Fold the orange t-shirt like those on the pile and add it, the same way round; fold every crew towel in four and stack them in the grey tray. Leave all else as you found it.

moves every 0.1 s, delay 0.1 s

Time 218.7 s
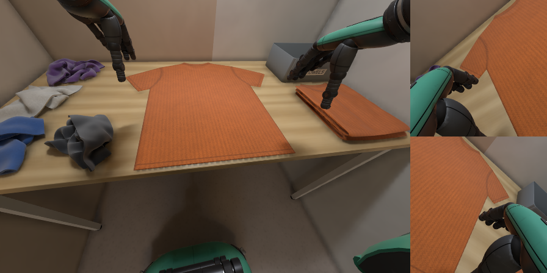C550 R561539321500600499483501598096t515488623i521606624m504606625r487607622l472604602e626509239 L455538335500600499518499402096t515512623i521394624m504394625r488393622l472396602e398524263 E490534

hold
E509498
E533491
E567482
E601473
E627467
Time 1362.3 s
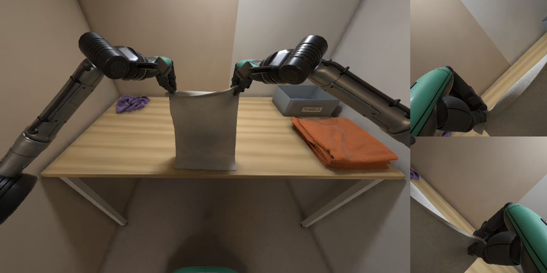C542 R526549362485589542469455584000t517542626i522554627m502548624r487547621l472549609e607548277 L474548362515589542469545416000t510461625i518449626m503449628r487453622l472451609e402561278 E500535

R501517516e498504502 L500517516
R500515516 L500516516
R500517516 L499517516
R500516516501501500500 L499516516
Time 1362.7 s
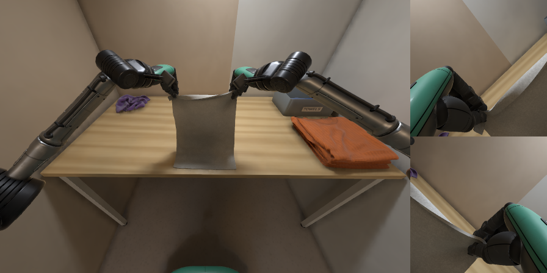C542 R526555368484589543469454583000t517542626i522554627m502548624r487547621l472549609e606550278 L474554369516589544469546417000t510461625i518449626m503449628r487453622l472451609e404564278 E500534

R500517515 L500517515
R500517515 L500516515
R501517515 L500517515
R501517515 L500517516
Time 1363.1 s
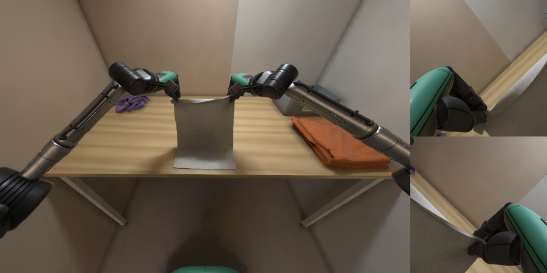C542 R526563375484589544470453583000t517542626i522554627m502548624r487547621l472549609e603553279 L474561376516589544469547417000t511461625i518449626m503449628r487453622l472451609e406566278 E500534

R501516515501500500500 L500517516501500500500
R500516516 L500517515
R500517515501500501500 L500517515e505502502
R500517515 L500516515501500500500e505501502
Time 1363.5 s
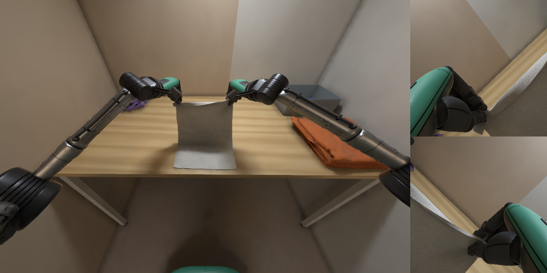C542 R526569381484588544470453583000t517542626i522554627m502548624r487547621l472549609e600556281 L474568382516588544469547417000t511461625i518449626m503449628r487453622l472451609e409568279 E500535

R500517514501500500500 L499516515
R501516514 L500516514
R501516513501500500500 L500516512501500499500
R501515512501500501500 L500515511
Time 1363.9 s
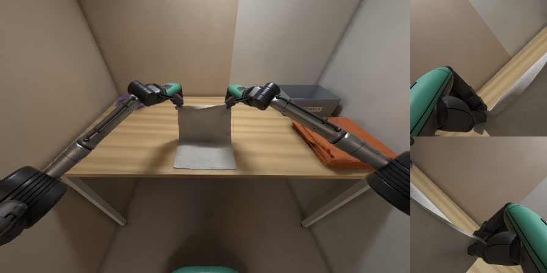C542 R526576387484588545470452583000t517542626i522554627m502548624r487547621l472549609e597558282 L474575388516588545469547417000t511461625i518449626m503449628r487453622l472451609e412569281 E500535

R500514510 L499515511
R500513510501500500500 L500513510502500500500
R500512510 L500512509
R500511509501501500500 L500512509m502511494
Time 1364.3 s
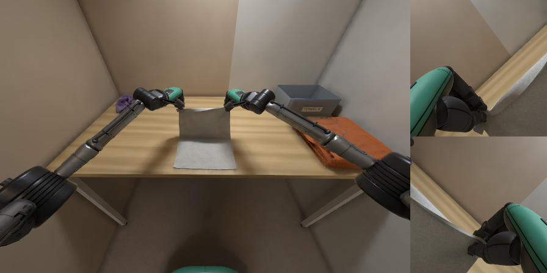C542 R526583392483587546470451582000t517542626i522554627m502548624r487547621l472549609e594560284 L474582393517587546470549418000t511461625i518449626m503449628r487453622l472451609e414570281 E500534

R500510508502501501500 L500510509
R501509507 L500508507501500499500
R500506504 L499505504
hold
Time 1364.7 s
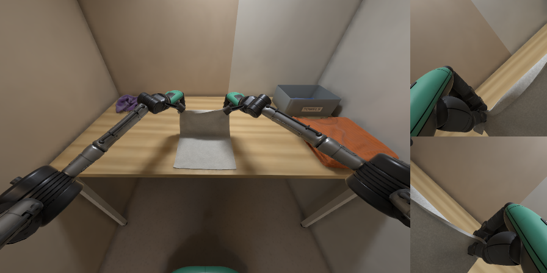C542 R526587396483587547471450581000t517542626i522554627m502548624r487547621l472549609e591562284 L474586397517587547470550419000t511461625i518449626m503449628r487453622l472451609e417571282 E500534

L500499500
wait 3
R501499500
hold
hold
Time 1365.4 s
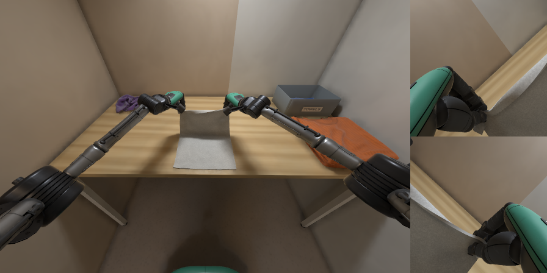C542 R526588396483586547471450581000t517542626i522554627m502548624r487547621l472549609e591563285 L474587397518586547470550419000t511461625i518449626m503449628r487453622l472451609e417571282 E500535

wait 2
R501503502501500500500 L500503502501500500500
R501506505 L500506505
R501507506501500501500 L500507506501500500500
R500505505 L499505506502500500500
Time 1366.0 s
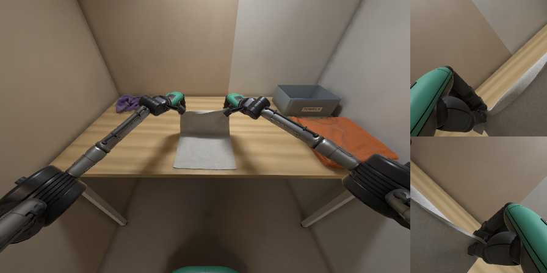C542 R527589398483586548471449581000t517542626i522554627m502548624r487547621l472549609e590563285 L474588399518586548470551419000t511461625i518449626m503448628r487453622l472451609e418571283 E500534

R500505504501500500500 L499505504
R500504503501500500500 L499504503
R500503503501500500500 L500503503
R501502502 L500502503501500499500
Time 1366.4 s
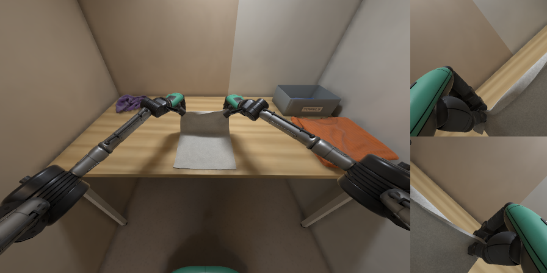C542 R526591400482585549471448580000t517542626i522554627m502548624r487547621l472549609e589564285 L474590401518585549470552420000t511461625i518449626m503448628r487453622l472451609e419572283 E500534

R500502502
L500501500
R500500500 L500500500
hold
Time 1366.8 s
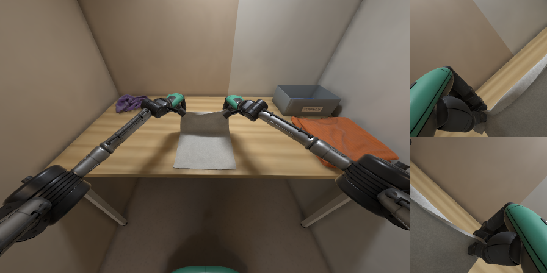C542 R526592400482585549471448580000t517542626i522554627m502548624r487547621l472549609e588564286 L474591401519585550471553420000t511461625i518449626m503448628r487453622l472451609e420572283 E500535

hold
hold
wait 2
L499499499
hold
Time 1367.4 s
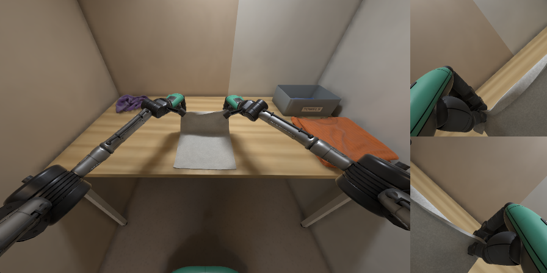C542 R527592400482585549471447580000t517542626i522554627m502548624r487547621l472549609e588564285 L474591401519585550471553420000t510461625i518449626m503448628r487453622l472451609e420572283 E500534

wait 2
R500498498 L500499498
R500497496e505497499 L500498495499500501500
R500495492499500500500 L500497491
R500494488 L500496487499500501500
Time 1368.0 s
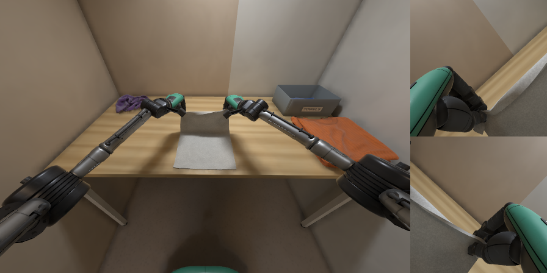C542 R526592400482585549471447580000t517542626i522554627m502548624r487547621l472549609e588564285 L474591400518585549471553420000t510461625i518449626m503448628r487453622l472451609e419572283 E500535

R500494483498500499500 L500497483498500501500
R500496479 L499499479t507472489i502516494
R501500475 L500502475499500500500t508468486i501519492m502513493
R501504472 L499505472t508464482i501521490m502514492
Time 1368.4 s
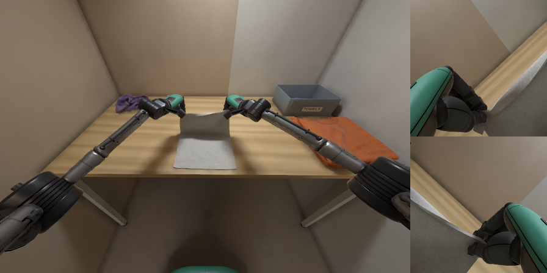C542 R526590394483586548471449581000t517542626i522554627m502548624r487547621l472549609e593564283 L474590395517586548470551419000t510461625i518449626m503448628r487453622l472451609e416574279 E500534

R500507470 L499507471t509460479i500523489m503515491e483508482
R500509470 L499509471t508457475i497525487m502517490
R500512472 L499512471t508454472i495526486m498519489
R500514473 L499514473500500500500
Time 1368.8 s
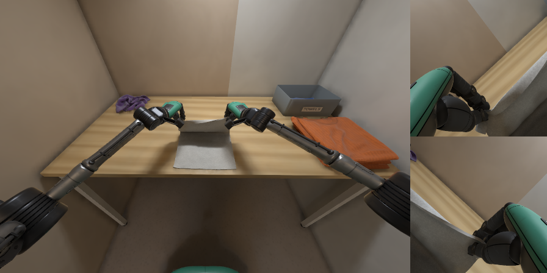C542 R527592381483586548471449581000t517542626i522554627m502548624r487547621l472549609e599568276 L474592382517586548470551419000t514461625i523450626m507447628r487453622l472451609e409578272 E500535

R500515473 L499516474
R500517474501500500500 L499517474501500500500
R501517474e510507482 L499517474t508458476i496524488m502517491
R500517474501499501500 L499517474501500500500t507461479i496522489m502515491
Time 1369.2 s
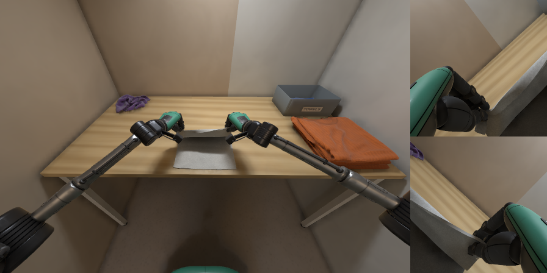C542 R527599370483586548471449581000t517542626i522554627m502548624r487547621l472549609e604572268 L474599371517586548471551419000t513460625i522450626m503448628r487453622l472451609e405583263 E500535

R501516474 L499516475t507462480
R500518475 L499518475t507461479
R500517475501500500500 L499518475501501499500t508458476i496525488m503516491
R500517475 L499517476t509454472i495527486m503517490
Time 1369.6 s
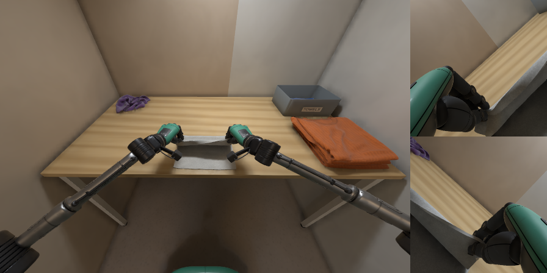C542 R527605361482585549471448580000t517542626i522555627m502548624r487547621l472549609e607575261 L473605362518585549471552420000t513461625i522449626m502449628r487453622l472451609e402587254 E500534

R501516477501500500500 L499516477501500500500
R501515480 L500514480
R501512484501500501500 L500512484501500500500
R500509487 L500509487
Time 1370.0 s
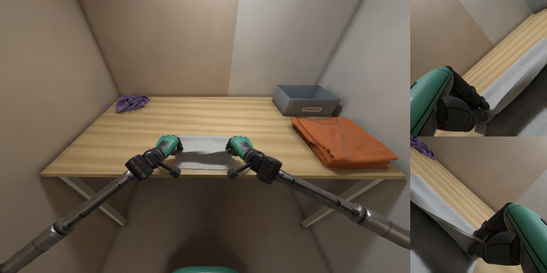C542 R527612352482585550471447579000t517542626i522555627m502548624r487547621l472549609e609579253 L473612352518584550471554421000t513460625i522450626m503449628r487453622l472451609e401590244 E500535

R500506491 L499507491
R500503495 L499504495
R501502498 Lt507458476i496524488m502516491
Re502498501 Lt508454472i495526486m502517490
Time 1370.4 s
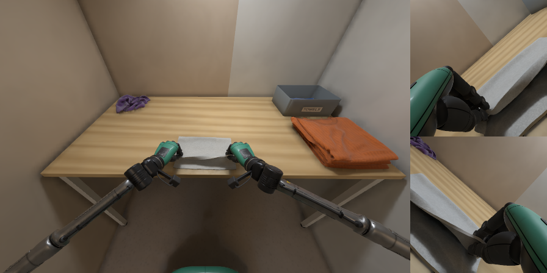C542 R527615347481584551471446579000t517542626i522555627m502548624r487547621l472549609e610580250 L473615347519584551471554421000t513460625i522450626m503449628r487453622l472451609e401591240 E500534

hold
hold
R500499500 L500499500
hold
R500501498 L500500498501500500500
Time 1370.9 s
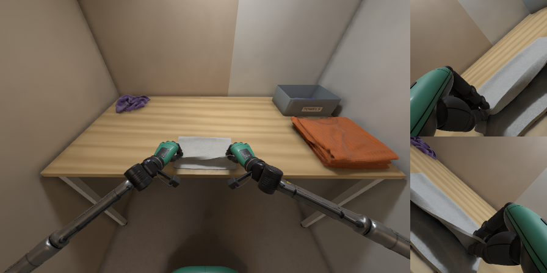C542 R527615346481584551471446579000t517542626i522555627m502548624r487547621l472549609e610579250 L473615347519584551471554421000t513460625i522450626m504449628r487453622l472451609e401591240 E500535

R500502497501500500500 L499501496502500499500
R500504494 L499502493503500499500
R500505492 L499502492503500499500
R501506492 L499502491504500499500
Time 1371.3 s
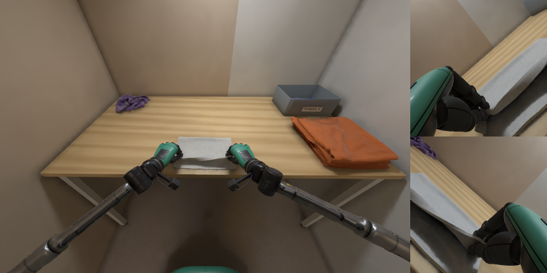C542 R527616345481584552471445579000t517542626i522555627m502548624r487547621l472549609e610580249 L473615346519583552472556422000t513460625i522450626m504449628r487453622l472451609e401592237 E500535

R501506493501500500500 L499503491504500499500
R501505494 L500503493503500499500
R500504495 L500502495502500499500e500500493
Le499499497
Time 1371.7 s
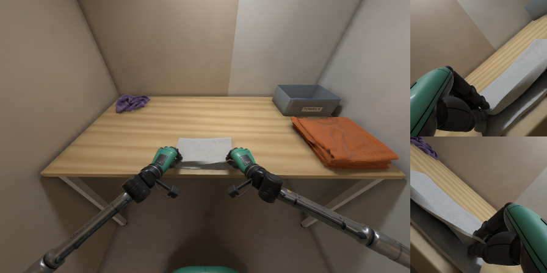C542 R527619342481583552471444578000t517542626i522555627m502548624r487547621l472549609e610581246 L473616343521580557473561425000t513460625i522450626m504449628r487453622l472451609e403594231 E500535

hold
hold
hold
R500498501500501500500t505546473m503491495l500501500 Lt508455473i495526486l500499500
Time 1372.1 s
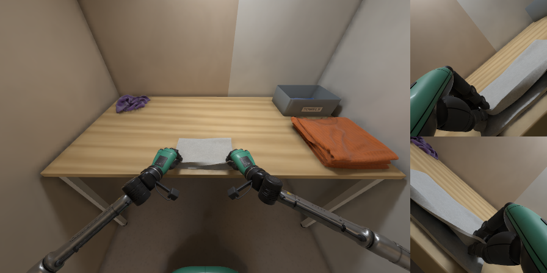C542 R527619342481583552472444578000t517542626i522555627m502548624r487547621l472549609e610582246 L473617342521579558473561426000t513460625i522450626m504449628r487453622l472451609e402594231 E500535

R499497501500502500500t502532483i498480491m502497497r500506501l499506501 L500499500t506468483i497515493m501508494r500494501l498494501
R499497501500503500500t499504496i499500498m501512501r499517501l498515501 L501499501500499500500t503495496i499496499m500490499r499486501l498485501
R499498499t498483499i500514499m500518501r500521501l500522500 L501500500499498500500t502516500i500482500m500480500r500477500l500479500
R499498498500502500500t498478499i501518499m501517501r501514500l501516499 L501500499499498501500t502520500i499481500m501484499
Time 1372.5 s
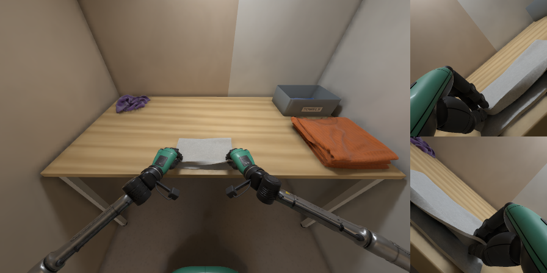C542 R527618342483583553474444579000t517542624i521559627m503553624r487558622l471559610e609582246 L473617342521579558474561425000t513459624i522445626m503443627r487444622l470441610e403595231 E500534

R499497498500502500500t498477500i500515498m501519501r501509499l501509499 L501500498499498501500t502521501i499481499m501488498r501489499
R499497497500502501500t499490500i500509498m501514500r500505499l501505499 L500500497499498500500t500509500i499493499m500496498l501495499
R500498496500502500500t500499500i500504498m501510500 L500499497499497500500t500501500i500499499
R500498496500502500500i500500499m500504500 L501498496499497500500i500502500r500499500
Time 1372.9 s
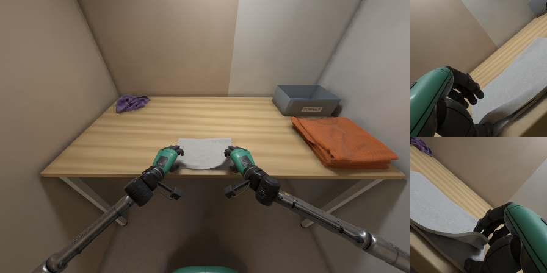C542 R526618341484583553476444580040t515520624i521575625m505576625r488571622l472573609e609583246 L473617341518580557476560424037t515480624i521427625m504428625r488429621l472428609e404595230 E500534

R500498496500502500500i500497501m499496500 L501498496499498501500
R500498495500502500500i500496501m499494500 L500498495499498501500
R499498494500502500500i500496501 L499498494499497500500
R500498493500503500500 L499498493499497500500
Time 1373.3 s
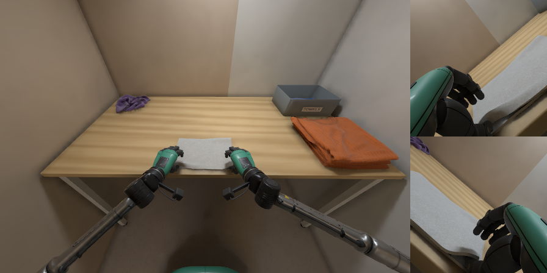C542 R527617340485583554478444580036t515522624i521573625m504574625r487572622l472574609e609583244 L473616340516581557477559422034t515478624i521428625m504428625r488428621l472427609e405596229 E500534

R501499493 L500499492498498500500
R501499493500502500500 L500499492498498501500
R501500493500502500500 L499500492499498501500
R500500494500502500500e501500498 L499500493499497500500
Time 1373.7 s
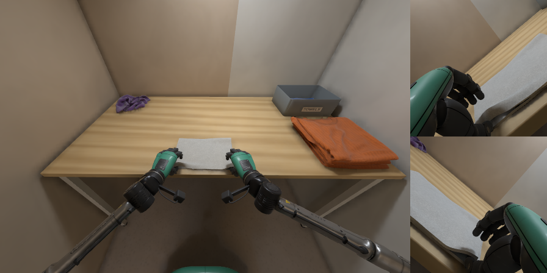C542 R527617337487583554481444581034t515522624i521571625m504572625r487572622l472574609e609584243 L473616337514582555480557420034t515478624i521428625m504428625r488428621l472427609e406597227 E500534

R500500495500502500500e501500500 L500500494
L500499497499499500500
hold
hold
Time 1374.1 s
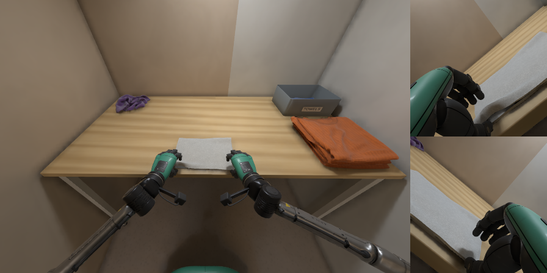C542 R527616335488583555483444581034t515522624i521571625m504572625r487572622l472574609e609584242 L473616334512583555482556419034t515478624i521428625m504428625r488428621l472427609e407597224 E500534

hold
R501498498500501500500t500496500i500504500m500503500r500504500l500504500 L500500498500499500500t500503500i500497500m500497500r500497500l500496500
R501498497500502500500t500491500i500510500m500509500r500510500l501507500 L500500497500498500500t500509500i500492500m500492500r500491500l500491500
R501498496500502500500t500486500i500514500m500514500r500514500l500514500 L501499496500497500500t500514500i500486500m500487500r500486500l500486500
R500500496500502500500t500484500i500515500m500515500r500515500l500512500 L502500497t500516500i500485500m500485500r500485500l500486499
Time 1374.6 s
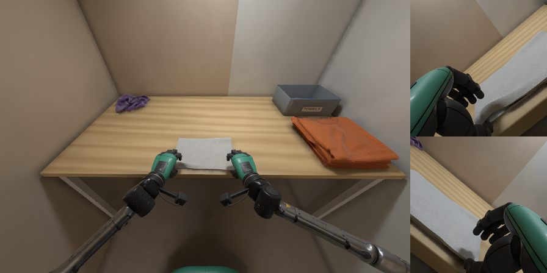C542 R527616334489583555484444582041t515519624i521575625m504575625r487576622l473578609e609584242 L473616334511583554483556419041t515481624i521425625m504425625r488425622l472422609e407598224 E500535

R501502497500502500500t500489500l500507500 L503502497500498500500
R500505498500502500500 L502505498i500495500r500495500
R501508499500502500500l500503499 L502508499500498500500
R500511501500502500500 L503511500
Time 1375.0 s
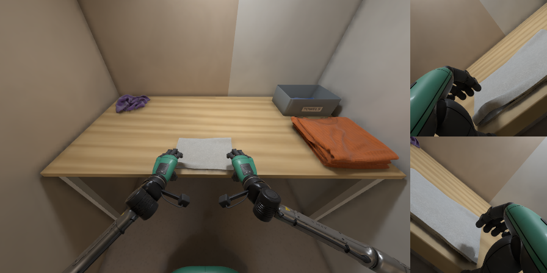C542 R528616333490583555486444582070t515504624i521589625m504590625r487590622l473590609e608585241 L473616333510583555486556418070t515496625i521411625m504411625r488410622l472409608e410599222 E500534

R501512502500502500500 L503513501500498500500l500499500
R501513502500502500500 L502513502500498500500
R501513502 L502512503500498500500
R500513503500502500500 L502512503500498500500
